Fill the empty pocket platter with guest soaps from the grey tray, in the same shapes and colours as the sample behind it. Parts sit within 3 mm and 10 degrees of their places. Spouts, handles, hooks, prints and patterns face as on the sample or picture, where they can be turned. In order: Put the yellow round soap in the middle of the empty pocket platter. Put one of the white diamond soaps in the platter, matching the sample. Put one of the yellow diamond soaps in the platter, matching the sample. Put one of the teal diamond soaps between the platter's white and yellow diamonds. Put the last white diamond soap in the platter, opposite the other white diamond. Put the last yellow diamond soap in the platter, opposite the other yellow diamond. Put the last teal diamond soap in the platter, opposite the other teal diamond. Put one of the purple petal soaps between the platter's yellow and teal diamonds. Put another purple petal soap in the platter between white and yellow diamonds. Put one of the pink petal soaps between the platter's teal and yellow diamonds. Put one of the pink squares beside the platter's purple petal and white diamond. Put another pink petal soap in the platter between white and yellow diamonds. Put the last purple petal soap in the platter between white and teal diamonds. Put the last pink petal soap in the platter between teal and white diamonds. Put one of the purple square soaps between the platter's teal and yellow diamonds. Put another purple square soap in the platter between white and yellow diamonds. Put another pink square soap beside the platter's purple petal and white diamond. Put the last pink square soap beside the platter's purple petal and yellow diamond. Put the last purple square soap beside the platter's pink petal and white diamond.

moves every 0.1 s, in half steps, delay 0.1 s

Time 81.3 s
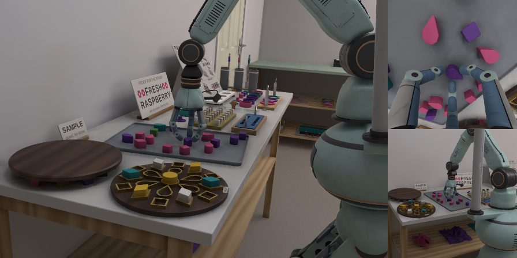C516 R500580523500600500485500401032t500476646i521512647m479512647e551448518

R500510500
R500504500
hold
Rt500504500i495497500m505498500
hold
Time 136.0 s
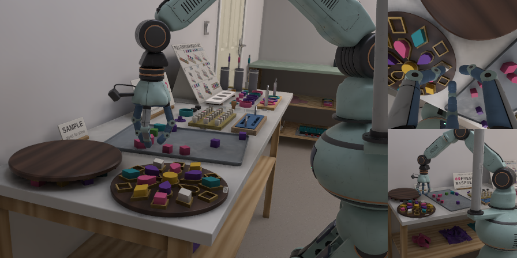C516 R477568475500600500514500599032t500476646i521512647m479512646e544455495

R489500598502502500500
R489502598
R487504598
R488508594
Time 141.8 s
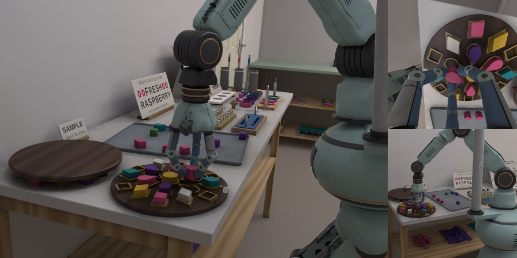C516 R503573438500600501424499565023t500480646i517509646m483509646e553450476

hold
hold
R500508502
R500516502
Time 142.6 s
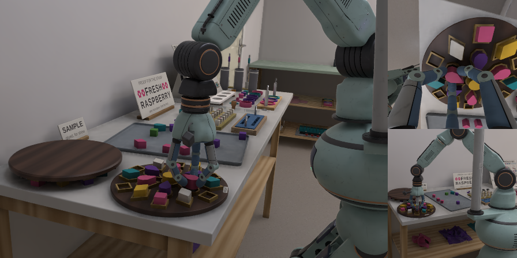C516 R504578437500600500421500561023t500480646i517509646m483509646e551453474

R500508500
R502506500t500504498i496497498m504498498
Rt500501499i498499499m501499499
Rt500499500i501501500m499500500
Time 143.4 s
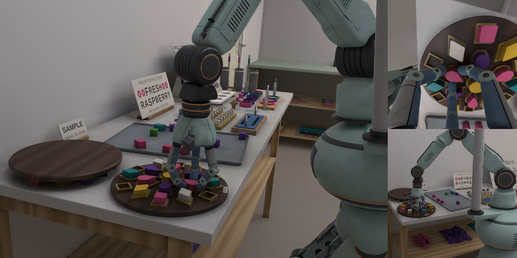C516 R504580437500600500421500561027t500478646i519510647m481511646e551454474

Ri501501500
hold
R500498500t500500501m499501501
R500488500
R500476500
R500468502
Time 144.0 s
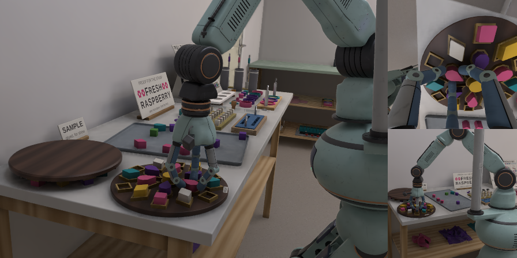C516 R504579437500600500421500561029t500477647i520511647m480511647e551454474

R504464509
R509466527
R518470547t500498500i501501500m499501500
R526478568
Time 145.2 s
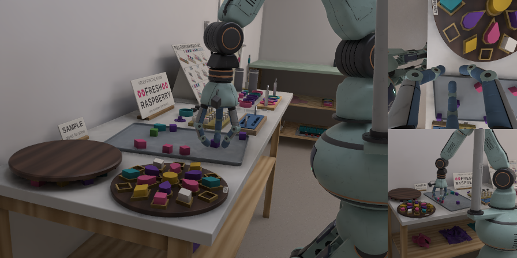C516 R519568478500600499422500562033t500475647i521512647m479512647e565435498

R538500598502502500500
R538498597
R536498597
R536500599
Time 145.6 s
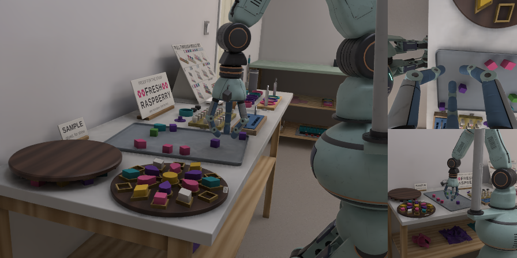C516 R527568499500600500422500563033t500475647i521512647m479512647e571431508

R536500597500502500500
R538502597
R538504598
R535508593
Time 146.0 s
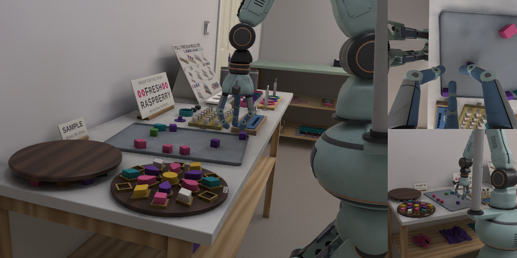C516 R535568520500600499423500563033t500475647i521512647m479512647e576429516

R532512589502502500500
R528520578
R523526565
R515530546
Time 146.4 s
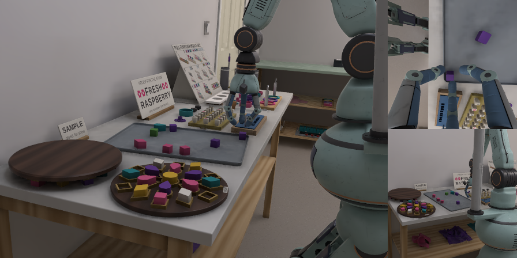C516 R542571539500600499423500564033t500475647i521512647m479512647e577430524

R509528527
R505518513
R501506504502502500500
R500500500
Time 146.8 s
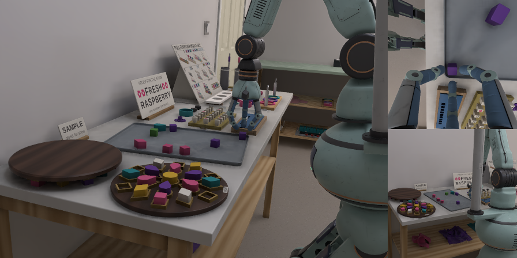C516 R544576546500600499423500564033t500475647i521512647m479512647e573434530

hold
R500502500
R500508500500498500500
R500516500
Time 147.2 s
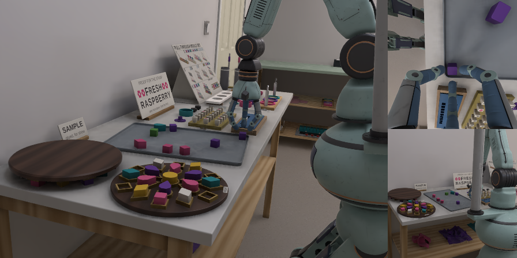C516 R544576547500600500424500565033t500475647i521512647m479512647e573434530

R500522500500498500500
R500524502
R500518500
R500510500
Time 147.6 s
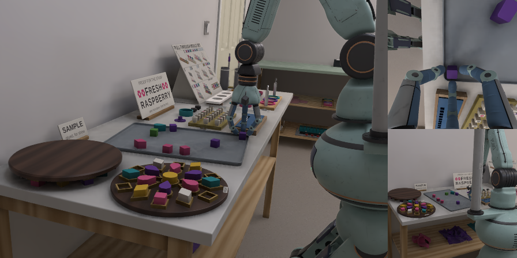C516 R544581547500600500423500564033t500475647i521512647m479512647e570436532

hold
hold
Rt500506500i495497500m505497500
hold
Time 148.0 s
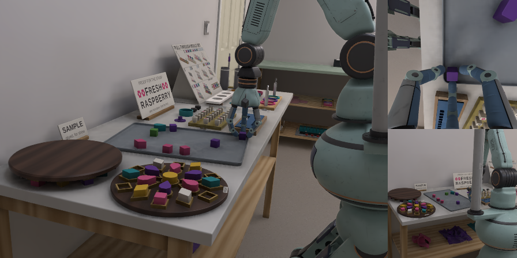C516 R544582547500600500423500564032t500475647i521512647m479512647e569437532

Rt500506500m505497500
Rt500502499i499499499m501499499
Rt500504498i495497497m505497497
Rt500506497i492495496m508495496
hold
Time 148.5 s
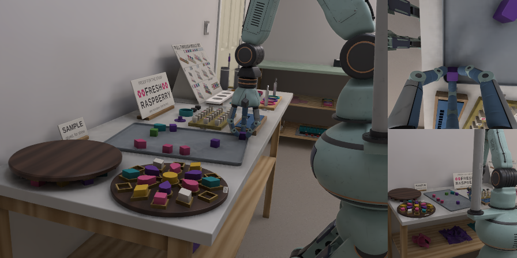C516 R544582547500600500423500564024t500480647i518510647m482510647e569437532

Ri493496497
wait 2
R500488500
R500472500
R498462498500498500500
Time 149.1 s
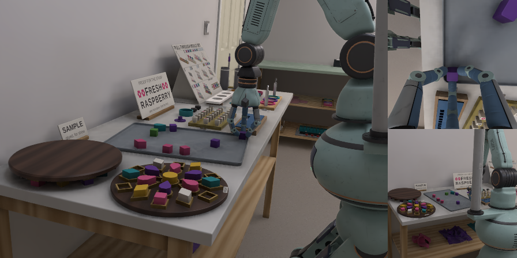C516 R544581547500600500423500564023t500481647i517510646m483510646e569437532

R494458491500496500500
R483462475500494500500
R469468457500490500500
R455476438500488500500
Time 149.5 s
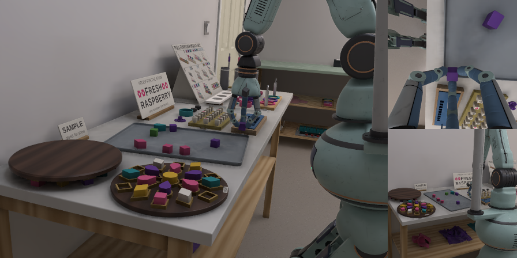C516 R543573544500600500421500561023t500481647i517510646m483510646e576432527

R446484423500488500500
R440492416498490500500
R435496411498490500500
R435500409498488500500
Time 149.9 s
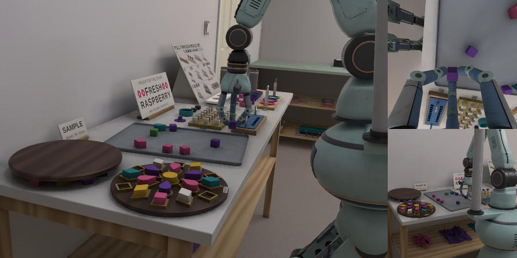C516 R532569529500600501416500555023t500481647i517510646m483510646e574431519

R437502409498488500500
R437502411498488500500
R437500411498488500500
R435500409498488500500
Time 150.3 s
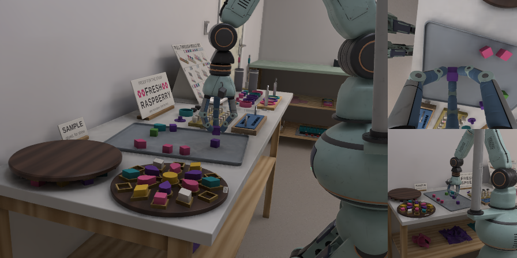C516 R518568509500600501412500547023t500481647i517510646m483510646e567434511

R437502411498490500500
R437502411498490500500
R437502411500488500500
R435500409500488502500
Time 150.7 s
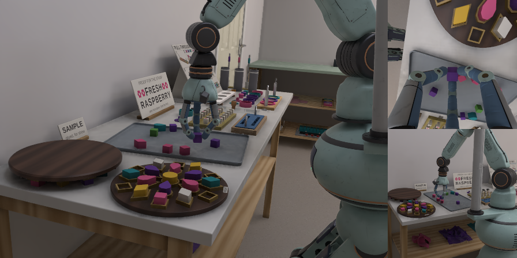C516 R505568489501600500408500540023t500481647i517510646m483510646e559440502

R435500409498488502500
R437502411498488500500
R438502412498488500500
R435502411498488500500
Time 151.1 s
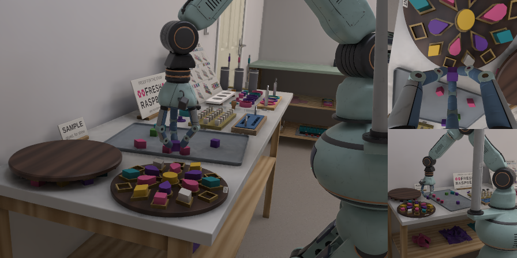C516 R491568469501600501405500531023t500481647i517510646m483510646e551448492

R437504411498490502500
R440506412498490502500
R442508416500488500500
R449510431500488500500
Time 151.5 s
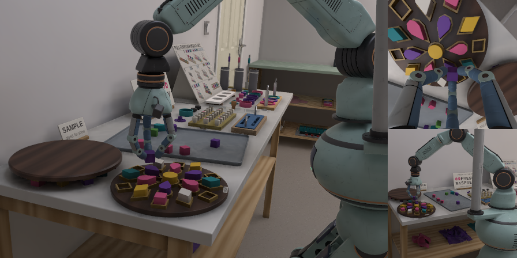C516 R478569449500600500403500523023t500481647i517510646m483510646e543460481

R458514443498490502500
R471514459498490502500
R483514475498492500500
R492510489
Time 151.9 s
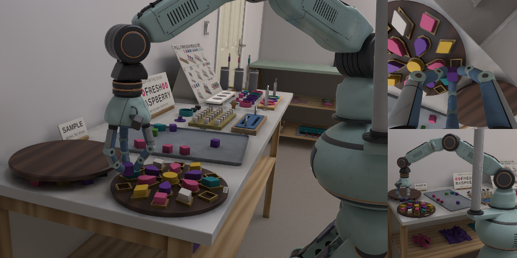C516 R469572437500600500401500515023t500481647i517510646m483510646e538473473

R495504497500498502500
hold
hold
R502508502
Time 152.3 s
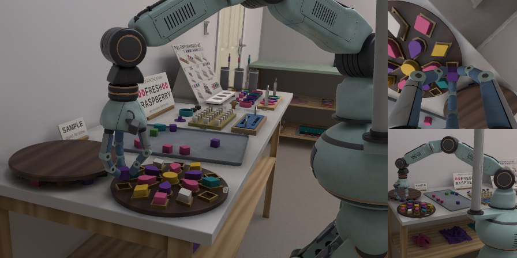C516 R468573435500600500401500513023t500481647i517510646m483510646e537475472

R502516502498498500500
R500520502
R498518500500498500500
R500516500
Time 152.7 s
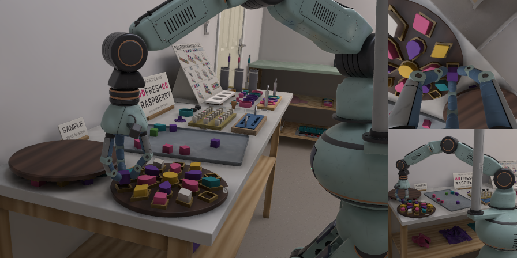C516 R468575435500600500401500512023t500481647i517510646m483510646e537476473

R500514500
R500512500
R500508500t500505498i495497498m505497498
Rt500502499i498499499m502499499
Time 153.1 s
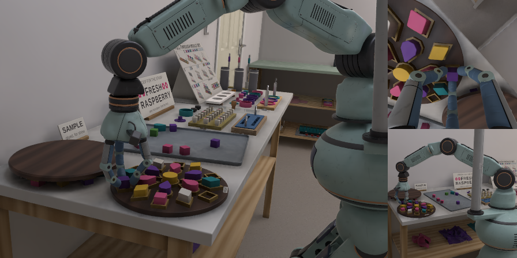C516 R468578435500600500401500511023t500481647i517510646m483510646e536478472

Rt500499500i501501500m499501500
R500500500t500497500i503502500m497501500
Rt500497500m498501500
hold
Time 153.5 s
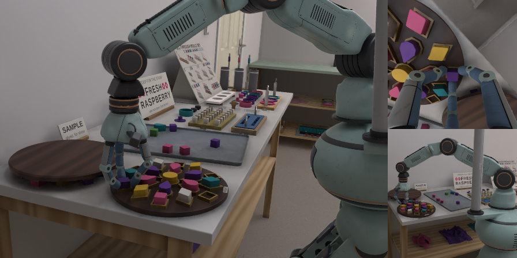C516 R468579435500600500401500511027t500479647i519511646m481511647e536478472

Rm499501500
Rt500499500
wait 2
R500488500
R500476500
R501466504
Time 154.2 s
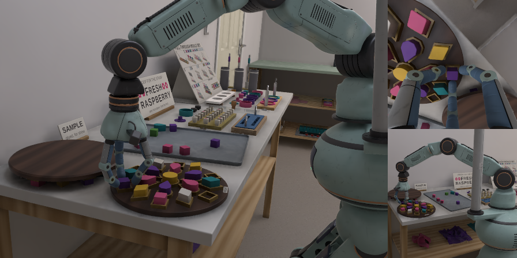C516 R468577435500600500401500511031t500476647i520512646m480512647e536477472

R502462510500498500500
R504466528500496500500
R507472547500494500500t500499500i501501500m499500500
R510478571500494500500
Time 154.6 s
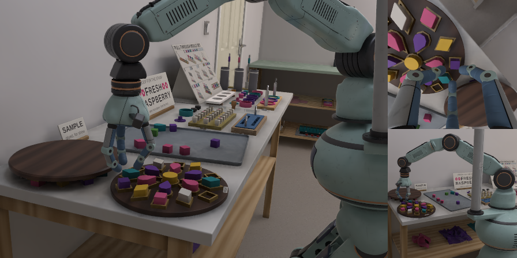C516 R468570439500600500400500509031t500476647i520512646m480512647e538472475

R513484587500492500500
R515492597500492498500
R516494601502494498500
R514498603502494500500
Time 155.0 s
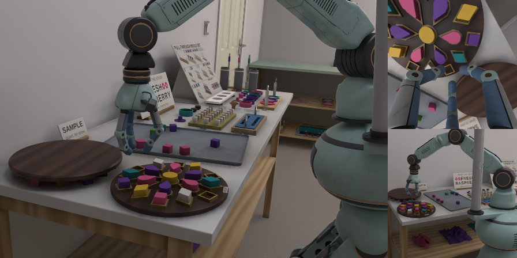C516 R471567458500600499400500504033t500476647i521513646m479512647e541462485

R514498603500492500500
R516498601500492500500
R516500601502494500500
R516500601502494500500
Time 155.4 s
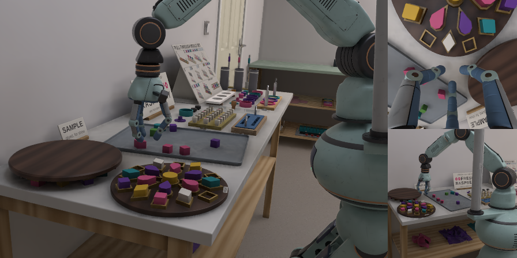C516 R474567478500600499400500499033t500476647i521513646m479512647e543455496

R514500601500494500500
R516500601500494500500
R516500601502492500500
R514500601502492500500
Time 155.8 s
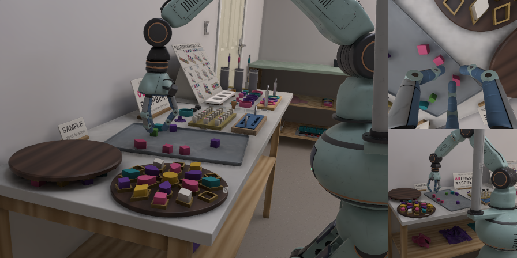C516 R478567503499600499400499493033t500476647i521513646m479512647e546452507

R516500599502494498500
R516500601500494500500
R516500601500494500500
R516502601502492500500
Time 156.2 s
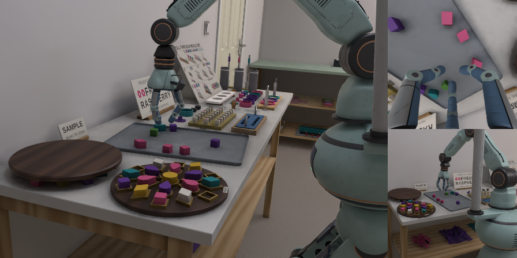C516 R480567522500600499401500489033t500476647i521513646m479512647e548450517

R514504599502492500500
R513508597500494500500
R514514593500494500500
R512520579502494500500
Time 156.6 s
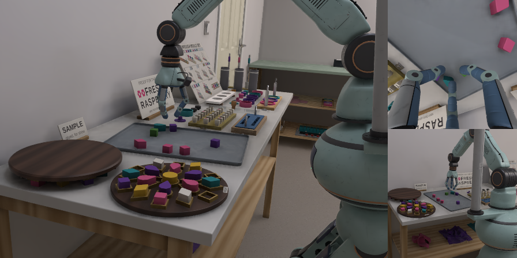C516 R484569547500600499401500483033t500476647i521513646m479512647e549452527

R509526566502494500500
R507532547502494500500
R504530528500494500500
R502518512
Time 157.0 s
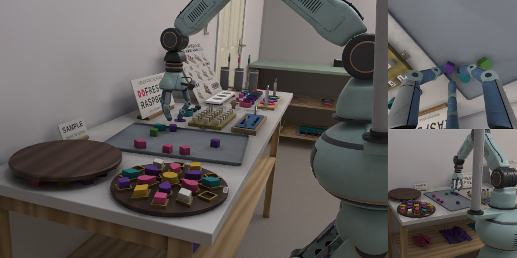C516 R486574560500600500402500478033t500476647i521513646m479512647e548456534

R500506502
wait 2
R500500500
R500502500
R500512502
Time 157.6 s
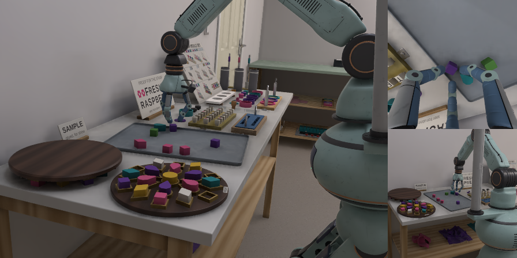C516 R486576560500600500403500477033t500476647i521513646m479512647e547458535

R498522502500498500500
R498526502
R500524500
R502518500
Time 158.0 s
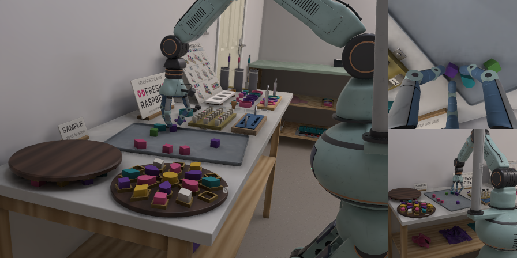C516 R485580561500600500403500476033t500476647i521513646m479512647e546460536

R500512500
hold
hold
Rt500505500i496497500m505497500
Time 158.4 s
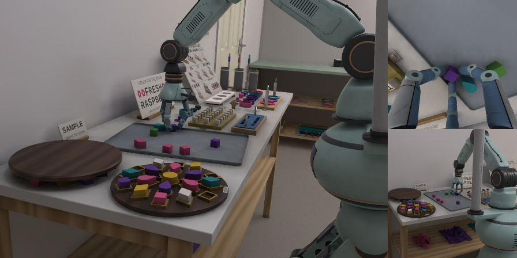C516 R486583561500600500403500476033t500476647i521513646m479512647e545462537

hold
Rt500505500
Rt500505500i496498500m505497500
Rt500503499i497498499m504498498
Rt500506497i492496496m508496496
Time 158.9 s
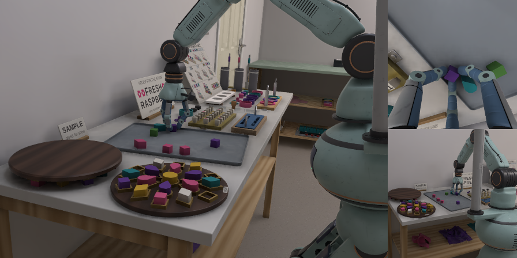C516 R485583561500600500403500476024t500480647i518510647m483510647e545462537

Rt500505497
hold
hold
R500486500i493497497
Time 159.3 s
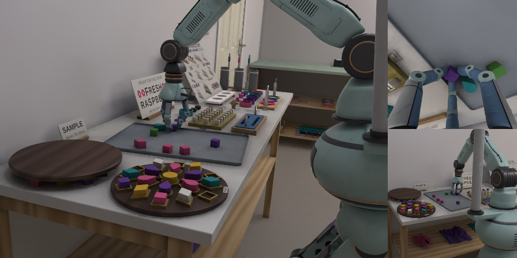C516 R485583561500600500403500476023t500481647i518510646m484509647e545462537

R500472498
R501464496
R502462489500504500500
R502462471500508500500
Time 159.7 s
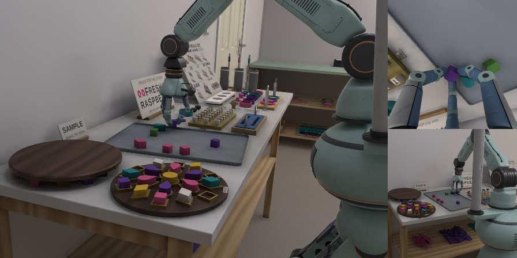C516 R485579561500600500403500476023t500481646i518510646m484509647e546459536

R504468446500508500500
R507478421502510500500
R508484405500510500500
R510490394500510500500
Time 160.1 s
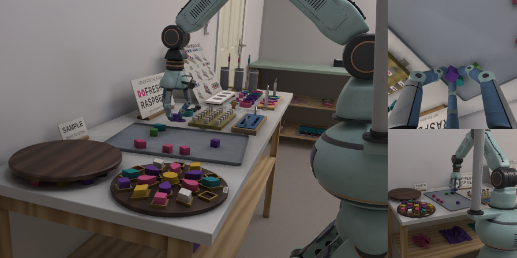C516 R487571550500600500401500483023t500481646i518510646m484509647e550452529

R511494390500512500500
R510498388500512498500
R511500390498510498500
R510500388498510500500
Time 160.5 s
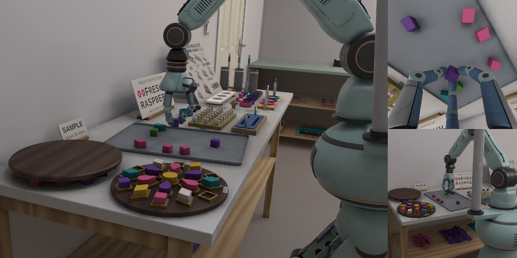C516 R489570529500600501400500490023t500481646i518510646m484509647e551447518

R511500390498510500500
R511502390500510500500
R510502388500512500500
R509504392498512498500
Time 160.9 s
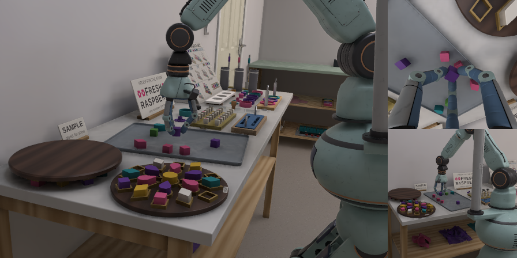C516 R491570502500600501400500499023t500481646i518510646m484509647e552445507

R508506398498510498500
R509510411498510500500
R508514427498510500500
R504514450500510500500
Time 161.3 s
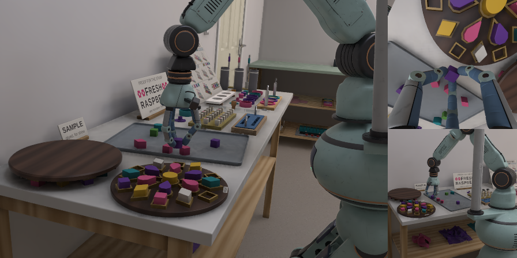C516 R493571482500600501400500506023t500481646i518510646m484509647e551446497

R502514469500508500500
R501510485
hold
hold
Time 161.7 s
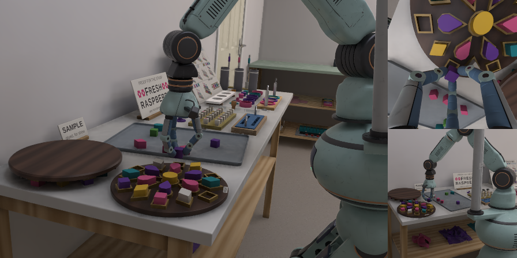C516 R494574472500600501401500513023t500481646i518510646m484509647e550448493

hold
R500508502
R501516504500502500500
R501520504
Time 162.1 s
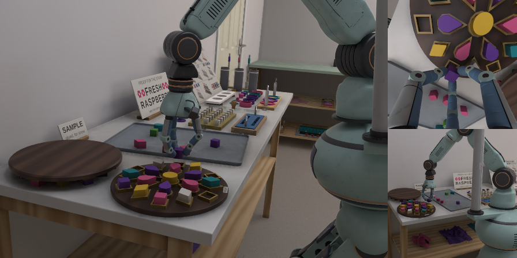C516 R494574472500600500401500513023t500481646i518510646m484509647e550449493

R500518502
R500516500
R500512500
R500508500
